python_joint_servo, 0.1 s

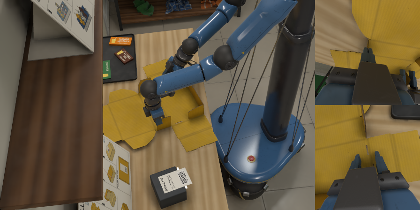R joints -28 -4 84 -18 -48 32, 492 -58 24, 59 5 -81, 7 -100 0, 44. L joints -3 32 50 0 -87 7, 594 187 69, -9 0 -100, 8 -100 0, 2. Torso joints 845. Base. Camera 790 1289 1580, -11 -61 -78, -96 28 -8
right.servo_j([-0.482, -0.072, 1.472, -0.319, -0.835, 0.556])
right.gripper.move(0.044)
left.servo_j([-0.052, 0.564, 0.866, 0.008, -1.516, 0.129])
left.gripper.move(0.002)
torso.move(0.845)
base.move(0.000, 0.000, 0.000)

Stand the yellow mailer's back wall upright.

right.servo_j([-0.479, -0.072, 1.450, -0.330, -0.802, 0.568])
left.servo_j([-0.060, 0.421, 1.120, -0.005, -1.503, 0.130])
left.gripper.move(0.000)
